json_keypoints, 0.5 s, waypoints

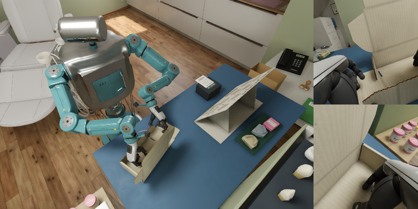R 648 -87 24, 18 40 -90, 40 -86 -31, 19, tips 15 22 124, 15 69 125, 6 43 75. L 562 67 36, 31 -38 -87, -91 -38 -15, 39, tips 15 -10 115, 15 -83 116, 6 -44 75. Base. Camera 1011 -197 898, -54 33 -77, 58 81 -6
{"right": {"points": [627.0, -134.9, 131.4, 640.1, -69.7, 29.6, 656.0, -103.7, 17.5], "thumb": [15.0, 21.9, 124.5], "index": [15.3, 69.5, 125.1], "middle": [6.1, 43.3, 74.6]}, "left": {"points": [525.2, 113.3, 140.8, 535.3, 56.1, 31.8, 588.9, 78.7, 40.7], "thumb": [15.1, -9.8, 114.7], "index": [14.9, -83.5, 115.8], "middle": [6.2, -43.7, 74.5]}, "base": [0.0, 0.0, 0.000]}

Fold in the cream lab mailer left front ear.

{"right": {"points": [628.6, -135.4, 115.5, 637.2, -64.7, 15.8, 656.9, -107.3, -0.4], "index": [12.4, 90.4, 126.1], "middle": [6.0, 43.2, 74.7]}, "left": {"points": [580.2, 70.7, 135.9, 590.3, 13.3, 26.9, 643.8, 36.0, 35.9], "thumb": [15.2, -10.0, 114.2], "index": [14.7, -83.7, 115.6], "middle": [6.2, -43.9, 74.1]}}
